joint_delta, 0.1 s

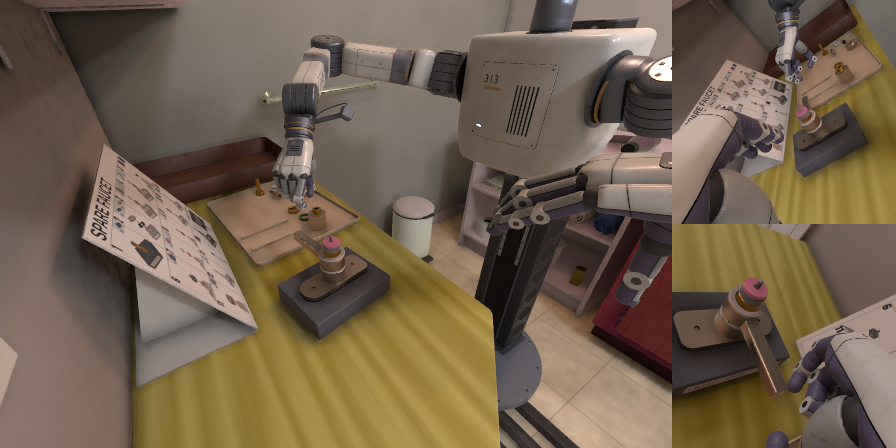R joints 106 51 -111 107 95 -41 6, 553 -143 994, 0 3 -100, 65 76 2, 21, tips 17 22 106, 16 73 108, 6 44 74, -10 40 66, -22 39 60. L joints 57 74 -36 99 128 -78 -51, 480 310 1118, 8 -30 -95, -24 92 -31, 96, tips 15 12 123, 21 -106 124, 4 -106 125, -13 -107 122, -28 -104 102. Torso joints 690. Base. Camera 781 407 1314, -40 -74 -54, -86 51 -6

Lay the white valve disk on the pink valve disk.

R514590472535454494540501t500500500i500500500m499500500l500500500 L501499499500499499501500
